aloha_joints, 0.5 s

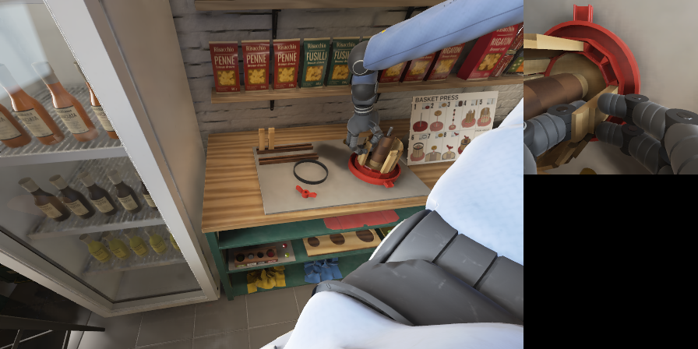R joints -7 121 -18 113 -68 8 48, 459 -783 128, -14 -26 -96, 40 87 -29, 7, tips 0 -33 177, 15 -3 166, -15 -4 166. Torso joints 617. Base. Camera 122 -56 639, 60 -41 -68, -57 -82 0
[-0.129, 2.112, -0.311, 1.972, -1.195, 0.142, 0.837, 0.05, 0.000, -0.033, 0.177, 0.015, -0.003, 0.166, -0.015, -0.004, 0.166, 0.617, 0.000, 0.000, 0.000]

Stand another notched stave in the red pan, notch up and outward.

[-0.129, 2.112, -0.311, 1.972, -1.195, 0.142, 0.838, 0.16, 0.000, -0.043, 0.177, 0.015, 0.004, 0.172, -0.015, 0.003, 0.171, 0.617, 0.000, 0.000, 0.000]
